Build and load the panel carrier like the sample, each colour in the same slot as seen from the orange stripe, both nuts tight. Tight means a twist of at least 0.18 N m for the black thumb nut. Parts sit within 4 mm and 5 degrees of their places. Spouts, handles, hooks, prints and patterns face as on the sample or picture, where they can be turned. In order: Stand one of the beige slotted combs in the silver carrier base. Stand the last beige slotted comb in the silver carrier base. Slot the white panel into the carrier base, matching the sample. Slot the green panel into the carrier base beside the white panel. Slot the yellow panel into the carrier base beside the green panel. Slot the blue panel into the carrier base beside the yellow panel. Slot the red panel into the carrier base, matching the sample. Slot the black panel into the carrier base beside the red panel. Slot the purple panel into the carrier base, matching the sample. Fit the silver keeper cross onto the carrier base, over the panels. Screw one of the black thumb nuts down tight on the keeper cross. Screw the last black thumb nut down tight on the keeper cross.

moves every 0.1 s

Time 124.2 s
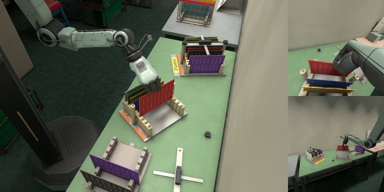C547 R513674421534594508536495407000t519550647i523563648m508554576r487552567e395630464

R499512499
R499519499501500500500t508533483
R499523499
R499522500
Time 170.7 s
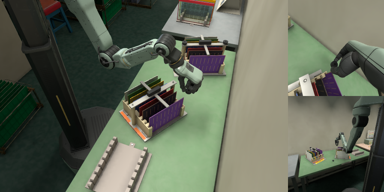C547 R549678425501600499597499475011t519534648i521576650m508554576r487551567e456666468

R473483536501483501500
R475484534501484501500
R479492529501487501500
R484504522502490501500
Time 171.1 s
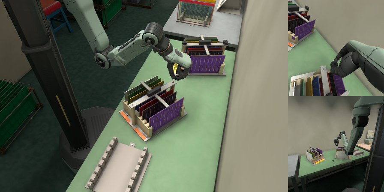C547 R538672440501600499600499498011t519534648i521576650m508554576r487551567e450669472

R490512514
R495516506501498501500
R499511502
R500505500
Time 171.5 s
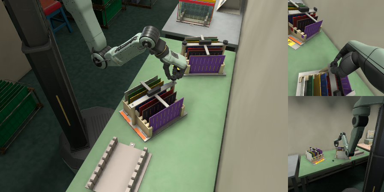C547 R535677444500600500600500503011t519534648i521576650m508554576r487551567e446671474

hold
hold
hold
R500501500
R500504500
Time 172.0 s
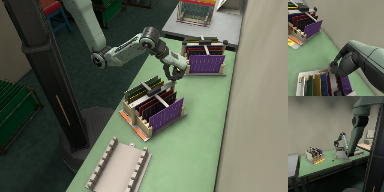C547 R535678444500600500600500503011t519534648i521576650m508554576r487551567e446671474

R500506500
R500505501
R500505501
R500505500
